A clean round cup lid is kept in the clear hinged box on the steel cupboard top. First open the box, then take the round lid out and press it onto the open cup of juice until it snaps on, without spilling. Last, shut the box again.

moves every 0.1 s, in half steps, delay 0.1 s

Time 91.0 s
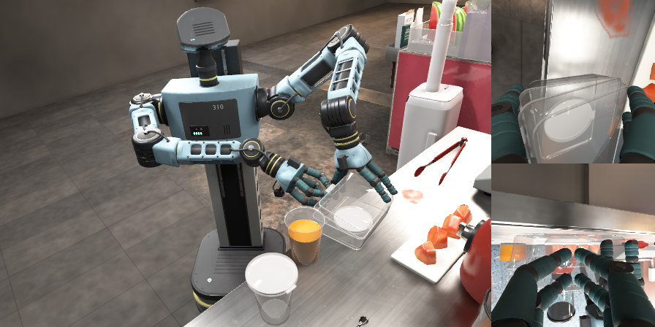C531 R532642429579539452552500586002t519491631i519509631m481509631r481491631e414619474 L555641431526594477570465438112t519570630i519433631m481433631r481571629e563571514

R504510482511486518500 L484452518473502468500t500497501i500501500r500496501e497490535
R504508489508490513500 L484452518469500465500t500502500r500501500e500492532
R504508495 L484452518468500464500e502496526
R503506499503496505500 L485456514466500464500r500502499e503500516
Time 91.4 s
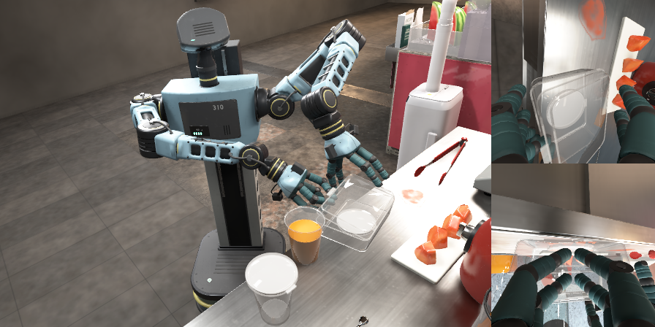C531 R533644426578549461544500590002t519491631i519509631m481509631r481491631e418613476 L553634433541584463562445444112t519565632i519434631m481434631r481565632e562568520

L491460508466500464500e506504506
L498466499466500464500m500499500e508508496
Rm500500501 L507472492466500464500e502506486
L508480488472500470500e497500482
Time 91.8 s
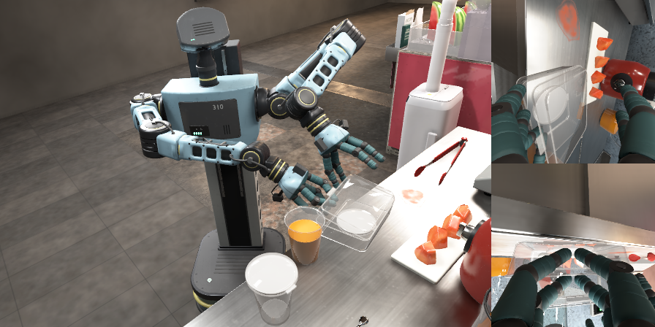C531 R533645425578550463543500590002t519491631i519509631m481509631r481491631e420613476 L553627433556565450549424456112t519566631i519434631m481434631r481566631e562569522

Le496498486
L501494496490500491500
R497500503
hold
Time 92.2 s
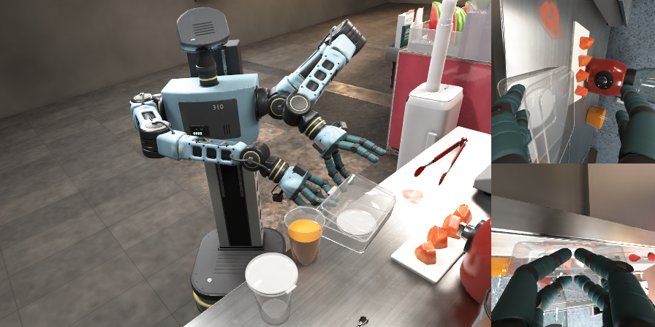C531 R533645425578550463543500590002t519491631i519509631m481509631r481491631e420613476 L554625432563554443540416464112t519566631i519434631m481433631r481566631e562569520

Li500500501m500501500
L499498502
Rm500501500 L500488500
L503478497500498500500
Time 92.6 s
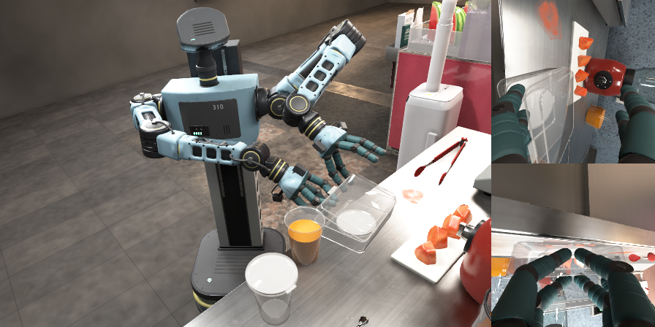C531 R533645425578550463543500590002t519491631i519509631m481509631r481491631e420613476 L554625432563553443540415465112t519566631i519433631m481434631r481566631e562569520

L506468496
L509462492i500501500e509510505
L511454491502498501500e518520504
Rm500501500 L517448487e518520504
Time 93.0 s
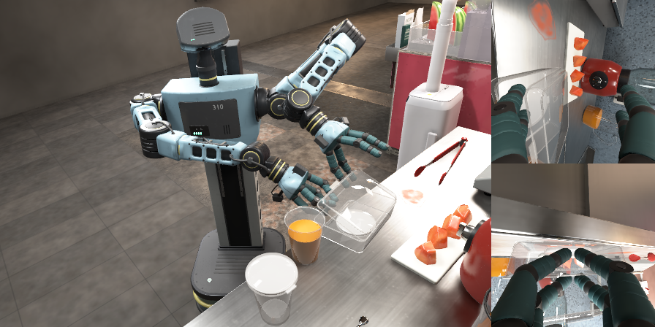C531 R533645425578550463543500590002t519491631i519509631m481509631r481491631e420613476 L555620431563554444540416465112t519566631i519434631m481434631r481566631e562569521

L523442480503500503500
L529440476503500503500
L535438469504500506500
L541440465
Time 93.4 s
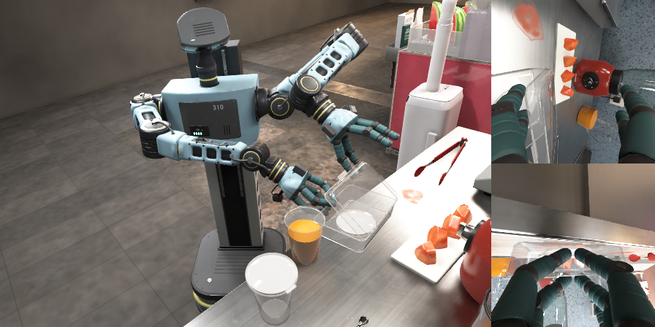C531 R533645425578550463543500590002t519491631i519509631m481509631r481491631e420613476 L559612427562556445542417463112t519566631i519434631m481434631r481566631e564571522

L547448461503500505500
L547454459503500503500
L547464461503500503500
L543472464503500503500
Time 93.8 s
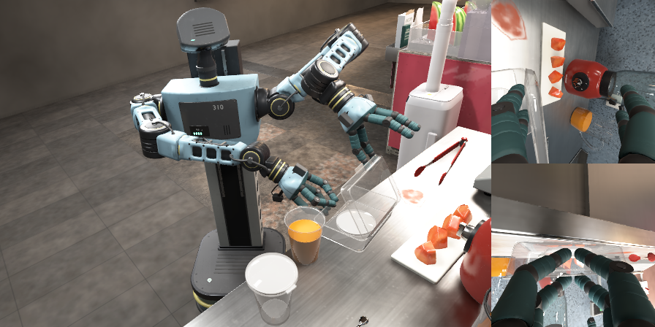C531 R533645425578550462543500590002t519491631i519509631m481509631r481491631e420613476 L566604421561559447545419461112t519566631i519434631m481434631r481566631e564571520

L538480468
L532486473501500503500
L527490475
Rm500501501 L524492478
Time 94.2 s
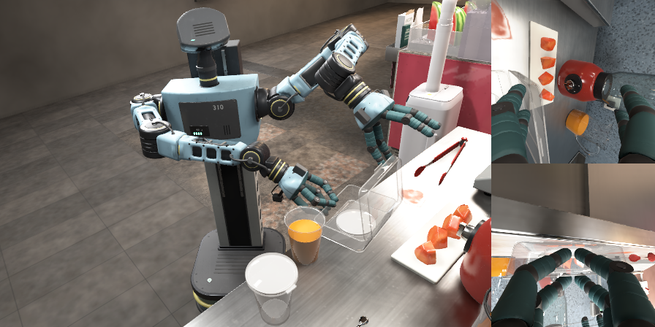C531 R533645425578550462543500590002t519491631i519509631m481509631r481491631e420613476 L573601415560561448546421460112t519566631i519434631m481434631r481566631e563571517

L517494487500500500500
hold
hold
hold
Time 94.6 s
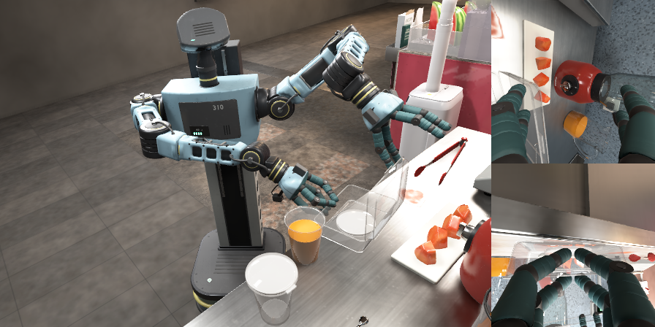C531 R533645425578550463543500590002t519491631i519509631m481509631r481491631e420613476 L576600413559562448547421459112t519566631i519434631m481434631r481566631e563571515

hold
R492492506499500497500e492490498 L477496520t500495500i500505500m500505500r500495500
R486486510496500492500 L458496537502502501500
R475486519494498487500 L442496548510510495500
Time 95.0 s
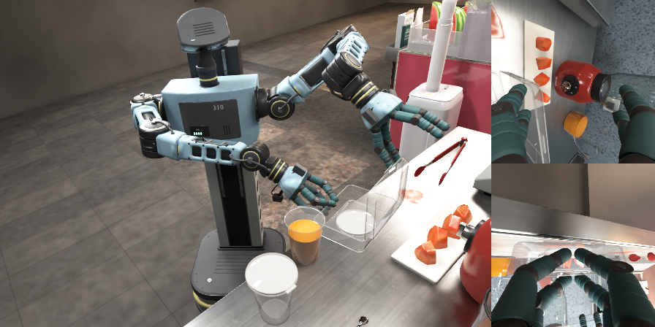C531 R533645425578550462543500590002t519491631i519509631m481510632r481491631e419613476 L574600414559562448547421459111t519563632i519436631m481436632r481563631e563571515

R467494529493498483500m500500499 L440498550521520488500t500498501i500505502m500505502r500494502
R464510534491498482500 L445506541528530484500t500491502i500516503m500516503r500484503
R465528537493498483500 L452512531532534481500t500498500i500504501m500504501r500495501
R468544534494498485500 L461518517533536481500t500493501i500510502m500510502r500489502
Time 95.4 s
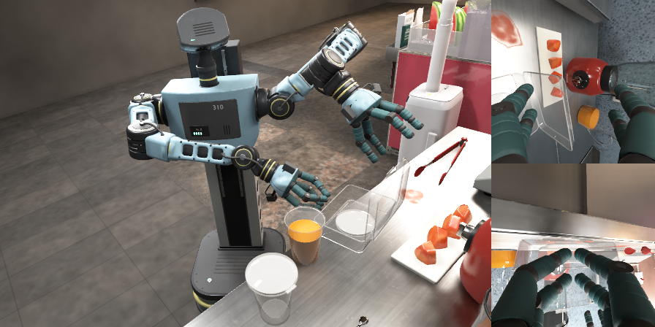C531 R528644429582541461543500590002t519491631i519509631m481510631r481491631e411612474 L565600421557564448537424447094t519557633i519446634m481446634r481553633e563570519

R471552531494500487500 L466524508534536480500t500505498i500492497m500492497r500509497
R472558527494500487500 L470526501534536480500r500509498
R474556523493500489500 L471528499532536481500
R479542518496500492500 L471528499532536481500
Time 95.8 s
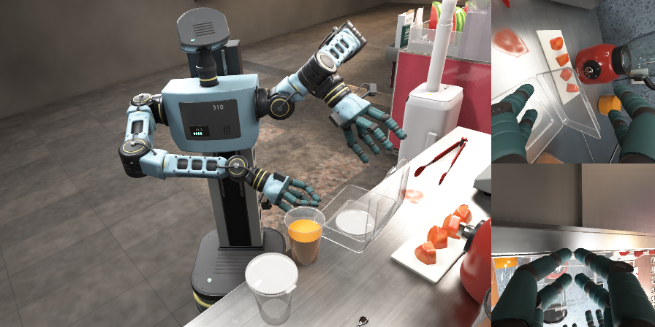C531 R524652434585534460543500590002t519491631i519509631m481510631r481491631e403625473 L560604422554567450516433428101t519559631i519442632m481442632r481558632e562569519

L471528499532538481500
L472528497532538481500i500499500m500499500
L473528498530538480500
L476530496529538482500
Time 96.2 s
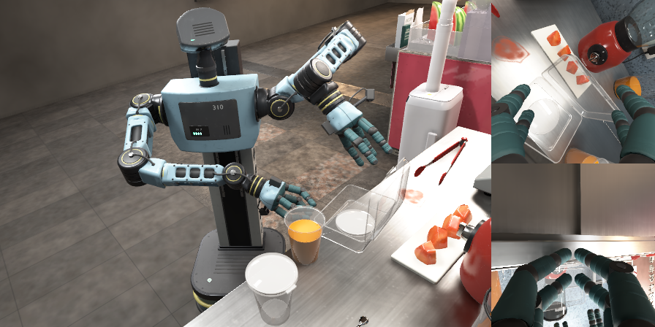C531 R522656435586531459543500590002t519491631i519509631m481510631r481491631e400633474 L556609421551570451493446416105t519561631i519440631m481440631r481560631e561569517

L476532496529540482500
L478534495529540482500
L481536494527540481500
L485536495527540481500
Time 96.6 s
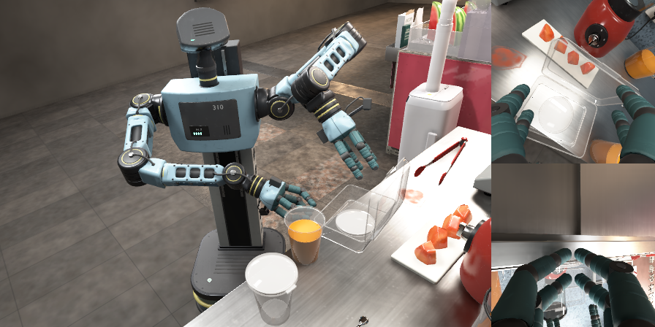C531 R522656435586532459543500590002t519491631i519509631m481510631r481491631e400633474 L552615420548573452470462413105t519561631i519439631m481439631r481560631e561569515

L487538494527542481500
L490540492527542481500
L492544491527542481500
L495544490526542483500
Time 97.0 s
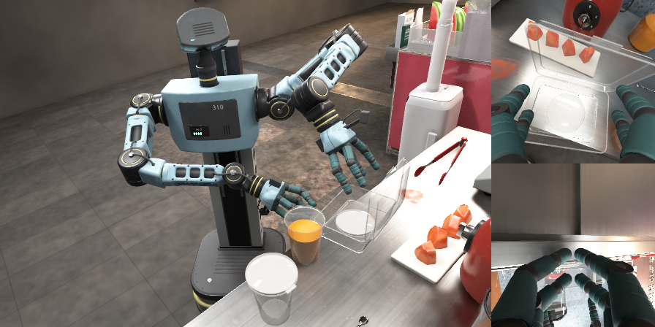C531 R522656435586532459543500590002t519491631i519509631m481510631r481491631e400633474 L550621418545576452447480418105t519561631i519439631m481439631r481560631e561570512

L495546490525540483500
L495546490521536486500
L494544492517532487500
L496530494
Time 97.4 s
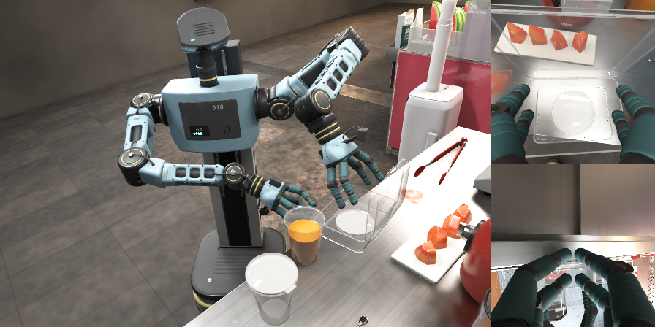C531 R522656435586532459543500590002t519491631i519509631m481510631r481491631e400633474 L550629416542578454429496429105t519561631i519439631m481439631r481560631e561572509

L496516499506512496500
hold
hold
hold
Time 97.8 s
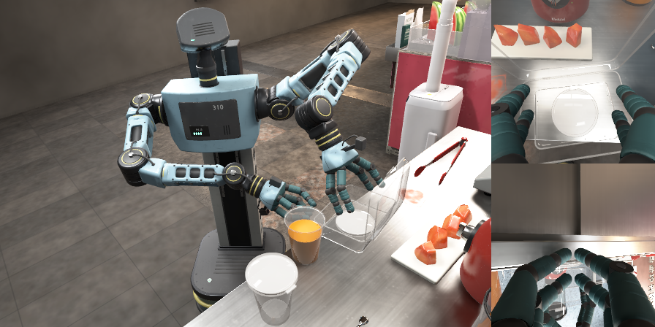C531 R522656435586532459543500590002t519491631i519509631m481510631r481491631e400633474 L549632415541579454424500435105t519561631i519439631m481439631r481560631e562573508

hold
L501520496t500497501i500504501m500504501r500497501
L502542492t500493501i500511502m500511502r500490502
L503560490t500497501i500504501m500504501r500497501
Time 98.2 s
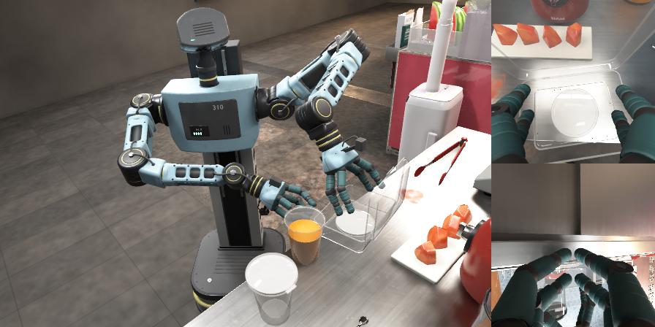C531 R522656435586532459543500590002t519491631i519509631m481510631r481491631e400633474 L550633415540579454424500434102t519559631i519441631m481441631r481559632e562573507

L502564492499502502500t500494501i500510502m500510502r500491502
L501556496t500503499i500495499m500495499r500504498
L500546500
L500534500
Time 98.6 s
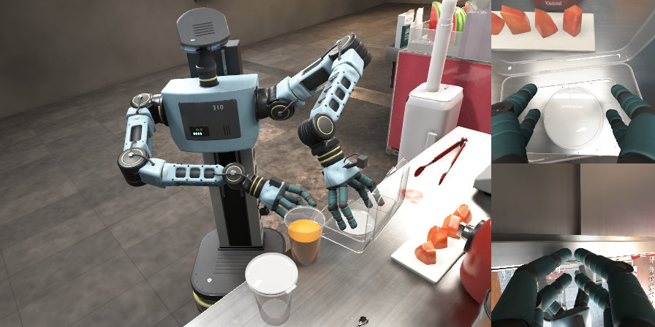C531 R522656435586532459543500590002t519491631i519509631m481510631r481491631e400633474 L550643413540579453424500435094t519556632i519446633m481446633r481555633e562575504

L499524502i500497499m500497499
L499514502
hold
hold
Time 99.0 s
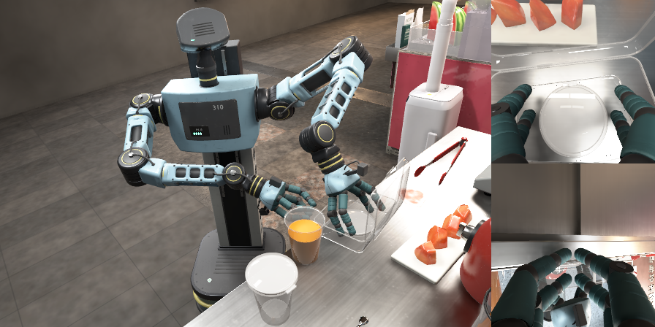C531 R522656435586532459543500590002t519491631i519509631m481510631r481491631e400633474 L550647413539579453424500435101t519559631i519441631m481441631r481559631e562576502

hold
hold
Lt500488500i500511500m500512500r500488500
Lr500487500
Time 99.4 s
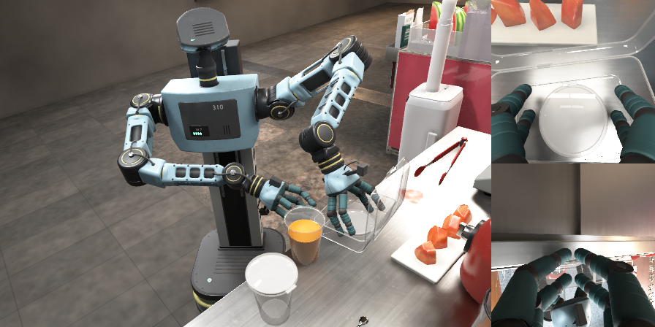C531 R522656435586531459543500590002t519491631i519509631m481510631r481491631e400633474 L550647413540579453424500435101t519558631i519442631m481441631r481559631e562576502

Lt500488500i500511500m500512500r500487500
Lt500495500i500509499m500511500r500494500
Lt500496500i500504500m500500501r500500501
Lt500499500i500499500m500503501r500497501
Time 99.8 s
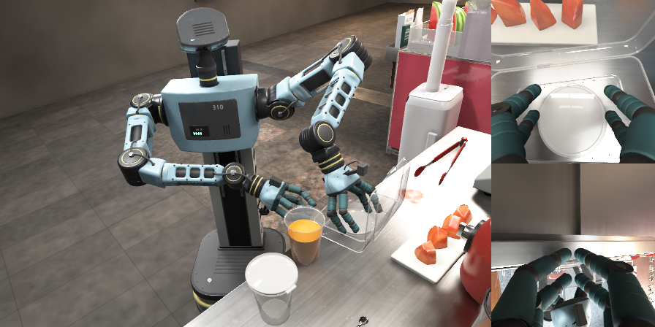C531 R522656435586531460543500590002t519491631i519509631m481510631r481491631e400633474 L550647414539579453424500435075t519545631i519454631m481448630r481551630e562576502

Lt500497500i500504500m500508501r500491501
Lt500497500i500505500m500509501r500490501
Lt500497500m500510501r500490501
hold
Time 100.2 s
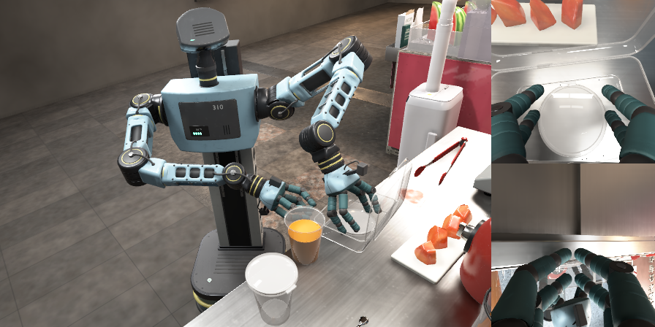C531 R522656435586531459543500590002t519491631i519509631m481510631r481491631e400633474 L550647413539579453424500435068t519542631i519458631m481448631r481551631e562576502

hold
hold
hold
hold
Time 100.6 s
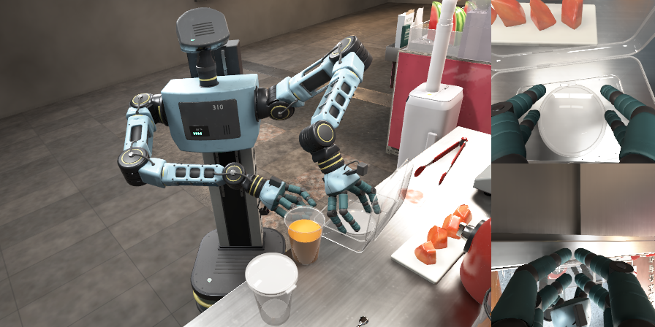C531 R522656435586531459543500590002t519491631i519509631m481510631r481491631e400633474 L550647413539579453424500435066t519541631i519459631m481448631r481550631e562576502

hold
hold
hold
hold
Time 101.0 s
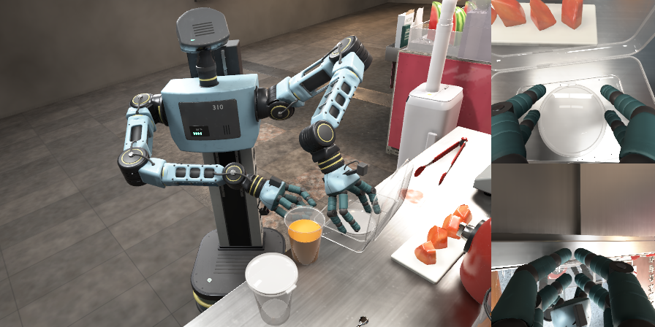C531 R522656435586531459543500590002t519491631i519509631m481510631r481491631e400633474 L550647413539579453424500435066t519541631i519459631m481448631r481550631e562576502

hold
hold
hold
hold
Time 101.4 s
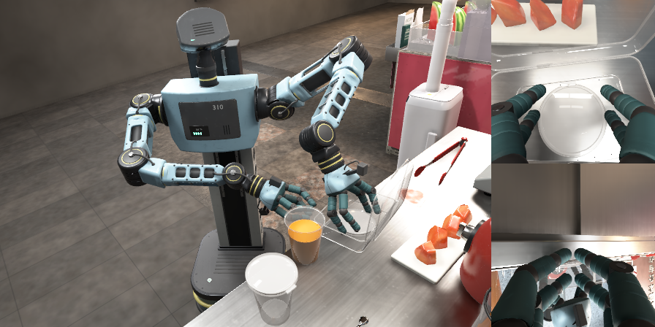C531 R522656435586531459543500590002t519491631i519509631m481510631r481491631e400633474 L550647413539579453424500435066t519541631i519459631m481448631r481550631e562576502

hold
hold
hold
hold
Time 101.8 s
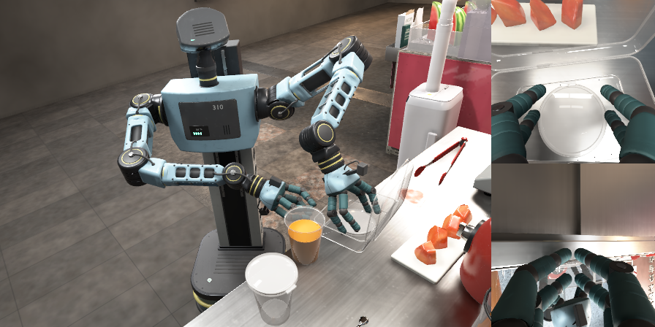C531 R522656435586531459543500590002t519491631i519509631m481510631r481491631e400633474 L550647413539579453424500435066t519541631i519459631m481448631r481550631e562576502

hold
hold
hold
hold
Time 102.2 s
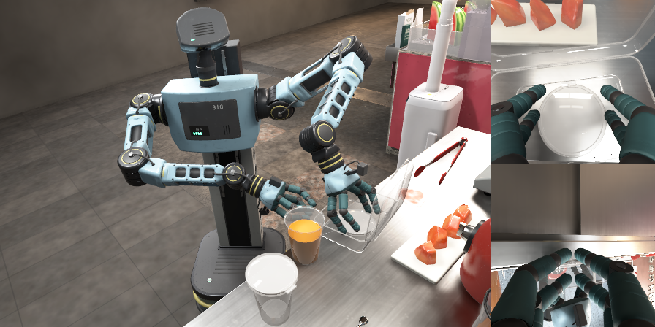C531 R522656435586531459543500590002t519491631i519509631m481510631r481491631e400633474 L550647413539579453424500435066t519541631i519459631m481448631r481550631e562576502

hold
hold
hold
hold
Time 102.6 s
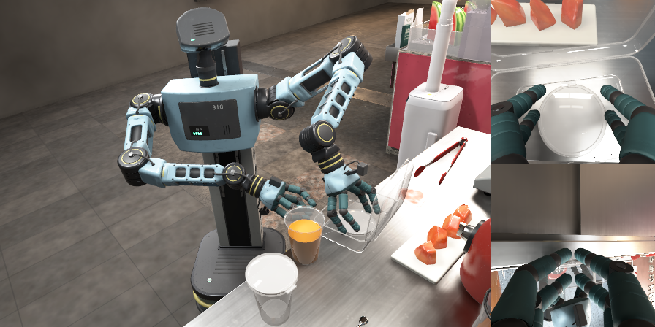C531 R522656435586531459543500590002t519491631i519509631m481510631r481491631e400633474 L550647413539579453424500435066t519541631i519459631m481448631r481550631e562576502

hold
hold
hold
hold
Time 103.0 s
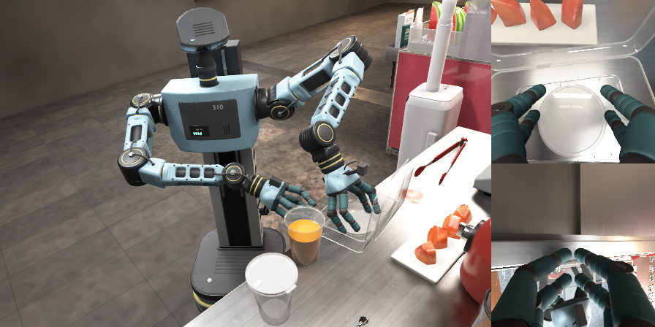C531 R522656435586531459543500590002t519491631i519509631m481510631r481491631e400633474 L550647413539579453424500435066t519541631i519459631m481448631r481550631e562576502

hold
hold
hold
hold
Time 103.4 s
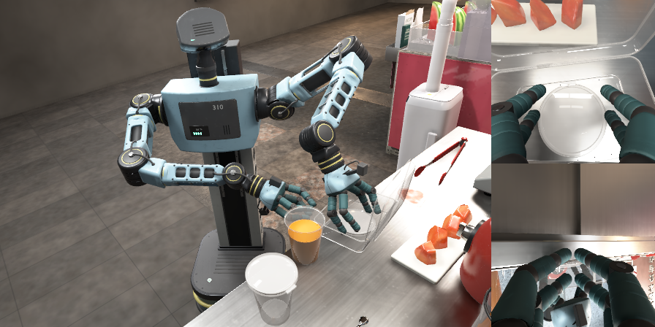C531 R522656435586531459543500590002t519491631i519509631m481510631r481491631e400633474 L550647413539579453424500435066t519541631i519459631m481448631r481550631e562576502

hold
hold
hold
hold
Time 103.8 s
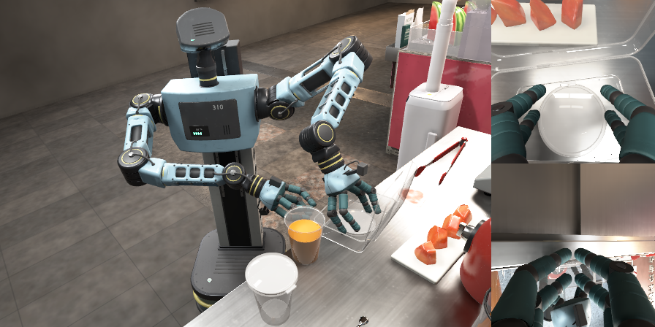C531 R522656435586531459543500590002t519491631i519509631m481510631r481491631e400633474 L550647413539579453424500435066t519541631i519459631m481448631r481550631e562576502

hold
hold
hold
hold
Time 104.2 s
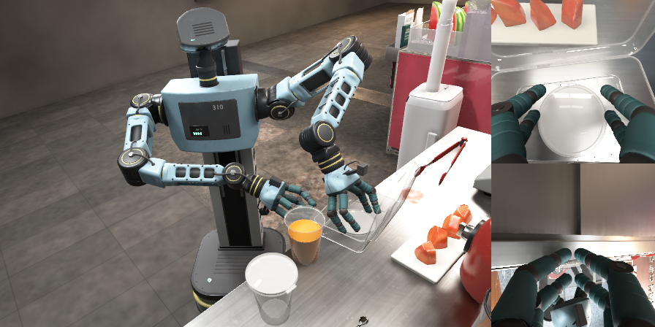C531 R522656435586531459543500590002t519491631i519509631m481510631r481491631e400633474 L550647413539579453424500435066t519541631i519459631m481448631r481550631e562576502

hold
hold
hold
hold
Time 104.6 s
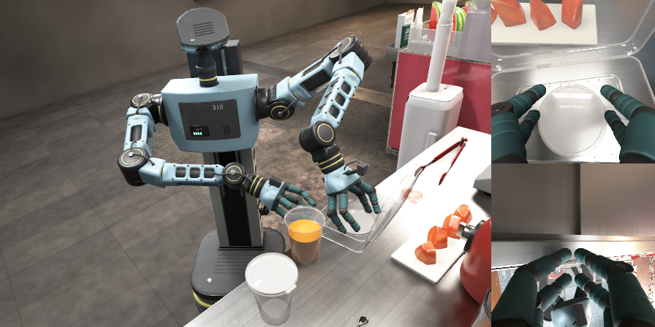C531 R522656435586531459543500590002t519491631i519509631m481510631r481491631e400633474 L550647413539579453424500435066t519541631i519459631m481448631r481550631e562576502

hold
hold
hold
hold
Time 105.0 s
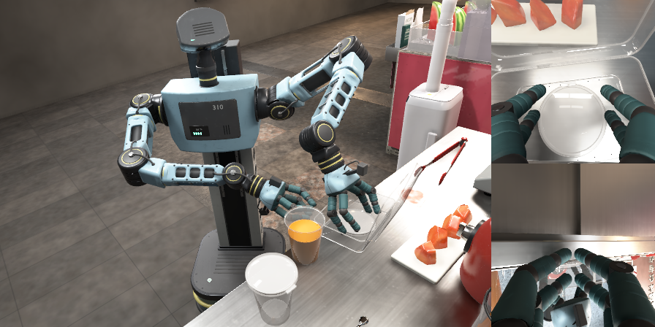C531 R522656435586531459543500590002t519491631i519509631m481510631r481491631e400633474 L550647413539579453424500435066t519541631i519459631m481448631r481550631e562576502

hold
L499498502
L499494502
L499490502
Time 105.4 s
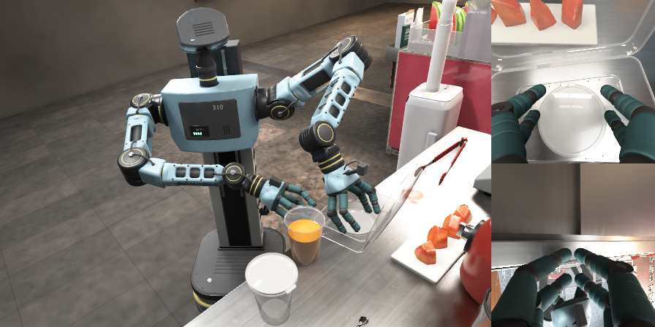C531 R522656435586531459543500590002t519491631i519509631m481510631r481491631e400633474 L550647413539579453424500435066t519541631i519459631m481448631r481550631e562576502

L497486501
L497476503
L494466504
L494452504
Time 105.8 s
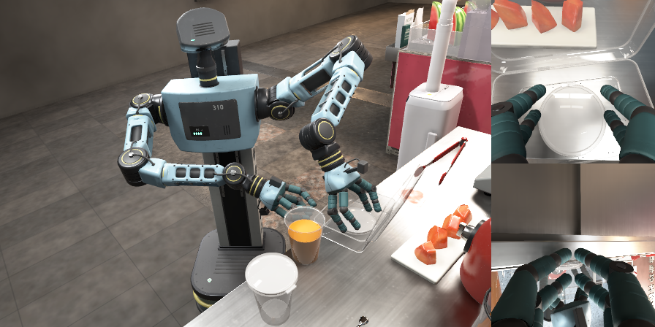C531 R522656435586532459543500590002t519491631i519509631m481510631r481491631e400633474 L550645413539579453424500435066t519541631i519459631m481449631r481549631e562576503

L496444505
L496434505
L496432505
L496446505
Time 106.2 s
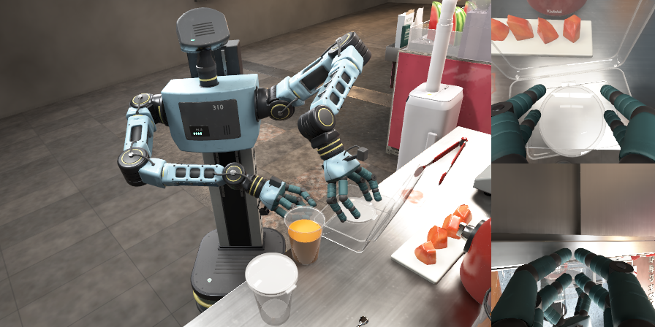C531 R522656435586532460543500590002t519491631i519509631m481510631r481491631e400633474 L550636414539579453424499435066t519541631i519459631m481449631r481549631e562574506

hold
hold
hold
hold
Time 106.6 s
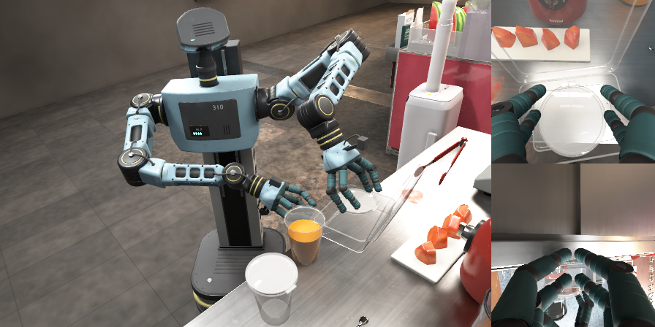C531 R522656435586532460543500590002t519491631i519509631m481510631r481491631e400633474 L550631414539579453424500435066t519541631i519459631m481449631r481549631e562573507

hold
L482468498
L463438492
L444418484e468480475
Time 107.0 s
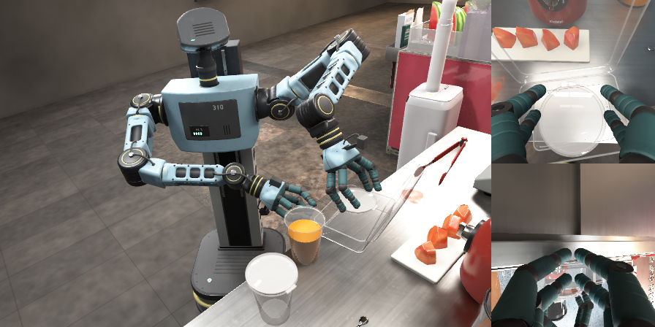C531 R522656435586532459543500590002t519491631i519509631m481510631r481491631e400633474 L549629414539579453424500435066t519541631i519459631m481449631r481549631e561572507

L434418476e469492458
L425438461e465502438
L418458448e456508422
L410478435498500499500e448518409
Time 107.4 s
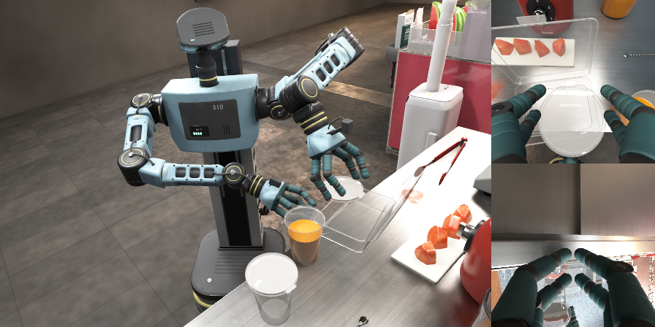C531 R522656435586531459543500590002t519491631i519509631m481510631r481491631e400633474 L539617409540579454424500435066t519541631i519459631m481449631r481549631e556570502

L405490431e443528405
L410498435e443536410
L418502442e446538421
L431504452e452536434
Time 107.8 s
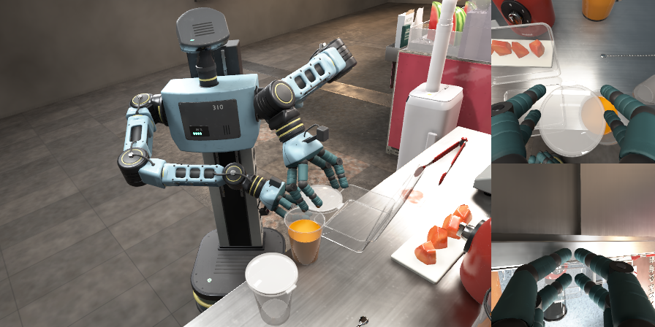C531 R522656435586532459543500590002t519491631i519509631m481510631r481491631e400633474 L524616398540579454424500435066t519541631i519459631m481449631r481549631e547573488

L445506463e460534447
L463506477e474524464
hold
L492500499
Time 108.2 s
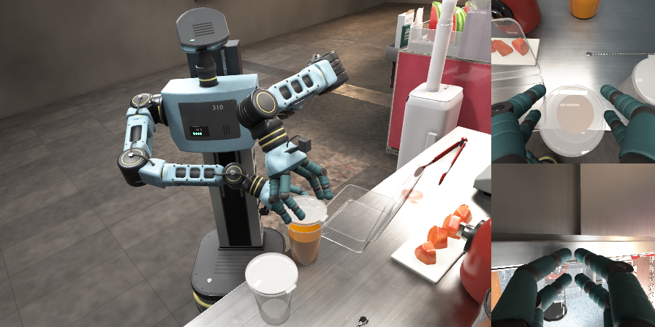C531 R522656435586532459543500590002t519491631i519509631m481510631r481491631e400633474 L516617392540579454424500435066t519541631i519459631m481449631r481549631e541578479

hold
L497498503500500500500
hold
hold
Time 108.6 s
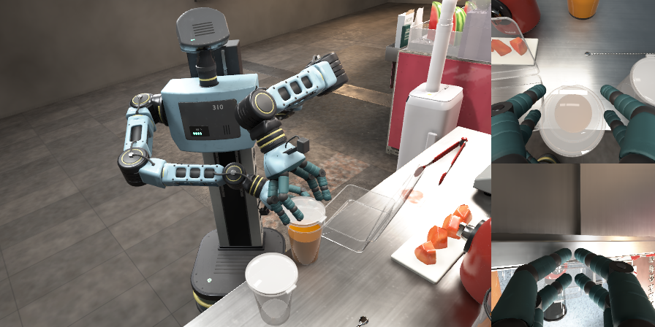C531 R522656435586532459543500590002t519491631i519509631m481510631r481491631e400633474 L516617392540579453424500435066t519541631i519459631m481449631r481549631e540578478

hold
L501502498
L504506493
L504510493
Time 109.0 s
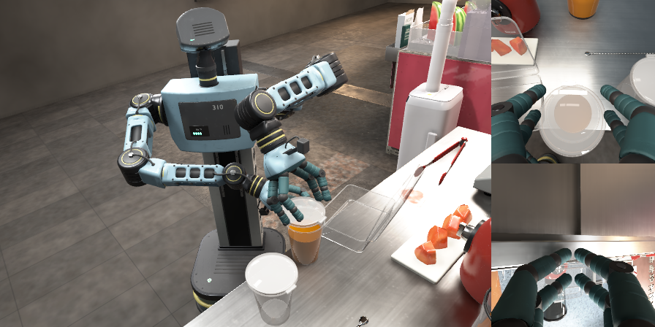C531 R522656435586532459543500590002t519491631i519509631m481510631r481491631e400633474 L516617391540579453424500435066t519541631i519459631m481449631r481549631e540578478

L502512494
L501512498
L500514500
L499514502
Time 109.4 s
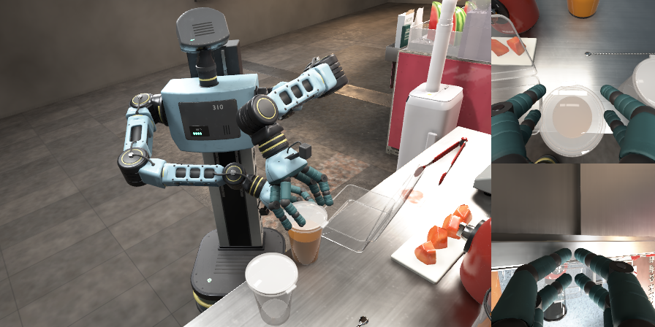C531 R522656435586532459543500590002t519491631i519509631m481510631r481491631e400633474 L516619390540579454424500435066t519541631i519459631m481449631r481549631e540579477

L497514503
L497512503
L497512503t500502500i500498500m500509500r500493500
L499512502m500510500r500492500
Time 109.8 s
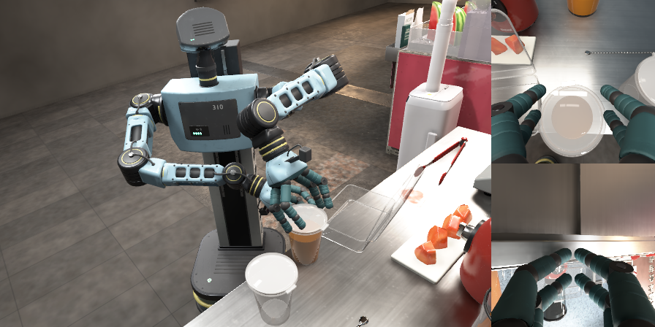C531 R522656435586531459543500590002t519491631i519509631m481510631r481491631e400633474 L516621390540579453424500435066t519541631i519459631m481449631r481549631e540580477

Lm500512500r500490500
Lm500514500r500489500
Lm500515500r500487500
Lm500516500r500486500
